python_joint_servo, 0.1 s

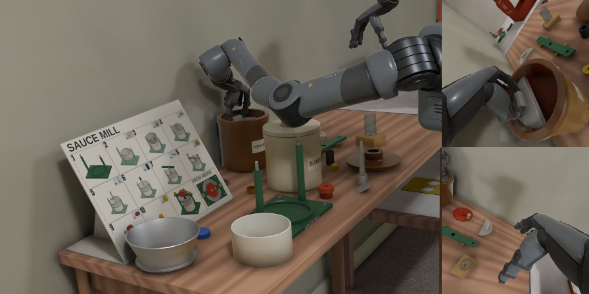R joints 55 90 -31 107 -97 77 -147, 545 -266 308, 0 0 -100, 100 0 0, 96, tips 17 -13 122, 29 106 124, 6 107 125, -18 107 121. L joints 59 33 -26 64 79 -76 -62, 735 149 156, 27 -2 -96, -14 99 -6, 21, tips 16 -20 124, 26 -70 125, 6 -45 64, -13 -42 57. Torso joints 617. Camera -722 1480 660, 72 -63 -29, -67 -73 -9
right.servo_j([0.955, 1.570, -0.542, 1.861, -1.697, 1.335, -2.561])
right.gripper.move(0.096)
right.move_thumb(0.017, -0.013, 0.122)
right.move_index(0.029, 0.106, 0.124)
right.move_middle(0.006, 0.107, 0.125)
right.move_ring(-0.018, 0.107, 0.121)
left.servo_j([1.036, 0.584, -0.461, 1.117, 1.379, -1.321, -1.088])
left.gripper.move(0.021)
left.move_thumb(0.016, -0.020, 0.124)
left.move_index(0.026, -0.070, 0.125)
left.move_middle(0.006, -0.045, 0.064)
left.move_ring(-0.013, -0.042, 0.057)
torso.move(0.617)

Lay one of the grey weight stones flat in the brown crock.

right.servo_j([0.954, 1.572, -0.541, 1.863, -1.696, 1.334, -2.561])
left.servo_j([1.014, 0.576, -0.465, 1.110, 1.373, -1.300, -1.107])
left.gripper.move(0.006)
left.move_thumb(0.021, -0.044, 0.118)
left.move_index(0.024, -0.048, 0.118)
left.move_ring(-0.013, -0.042, 0.056)
